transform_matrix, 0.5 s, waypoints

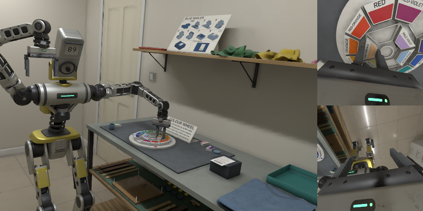R 283 -189 450, 0 0 -100, 0 -100 0, 110. L 331 542 52, 0 0 -100, -88 -48 0, 32. Base. Camera 1523 -562 598, -73 65 -20, 65 76 9
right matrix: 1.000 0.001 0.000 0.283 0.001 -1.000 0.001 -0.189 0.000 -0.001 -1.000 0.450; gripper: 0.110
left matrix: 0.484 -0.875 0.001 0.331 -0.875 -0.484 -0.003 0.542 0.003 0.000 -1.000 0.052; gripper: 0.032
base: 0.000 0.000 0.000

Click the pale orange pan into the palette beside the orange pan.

right matrix: 1.000 0.000 0.000 0.283 0.000 -1.000 0.001 -0.190 0.000 -0.001 -1.000 0.450
left matrix: 0.484 -0.875 0.001 0.331 -0.875 -0.484 -0.001 0.542 0.002 -0.001 -1.000 0.028; gripper: 0.000
